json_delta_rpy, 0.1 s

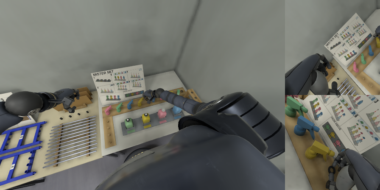R 505 -327 27, 0 0 -100, 97 26 0, 10, tips 17 29 107, 18 63 108, 7 44 65, -9 40 58, -21 41 53. L 501 120 373, 0 0 -100, -88 48 0, 24, tips 16 -20 106, 17 -74 107, 6 -44 74, -10 -40 66, -21 -39 59. Base. Head -31 56. Camera 112 -37 829, 47 -29 -83, -52 -85 0

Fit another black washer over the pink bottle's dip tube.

{"right": {"position": {"x": -14.5, "y": -1.4, "z": 16.3}, "rotation": {"roll": 0.0, "pitch": 0.0, "yaw": -2.1}, "grip": 0.00}}
